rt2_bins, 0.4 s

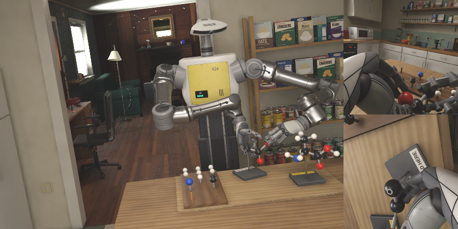R 480 215 140, 68 69 -23, 1 -32 -95, 62, tips 12 13 134, 26 92 136, 7 90 136, -11 43 71. L 497 270 159, -12 -75 -65, -85 42 -33, 20, tips 16 -32 134, 26 -69 135, 7 -67 135, -11 -46 60. Base. Camera 2174 164 648, -97 -18 -19, -16 98 -12

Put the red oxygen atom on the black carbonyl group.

0 128 129 129 128 128 128 138 128 128 128 128 126 127 127 127 127 128 128 128 128 126 127 128 128 128 244 128 128 128 128 128 128 128 128 128 128 128 128 128 128 128
